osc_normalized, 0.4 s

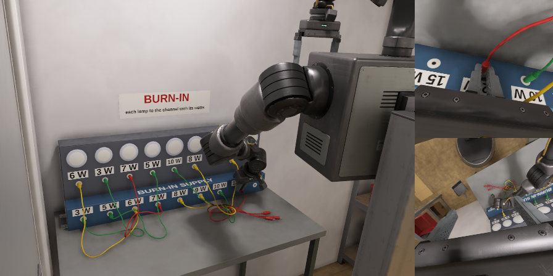R 307 48 636, 0 0 -100, 0 100 0, 110. L 615 133 49, 48 12 -87, -23 97 1, 11. Base. Camera -602 600 712, 92 -23 -32, -23 -97 5

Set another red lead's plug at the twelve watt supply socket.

[0.000, 0.000, 0.000, 0.000, 0.000, 0.000, -1.00, 0.000, 0.000, 0.000, 0.000, 0.000, 0.000, 1.00, 0.000, 0.000, 0.000]
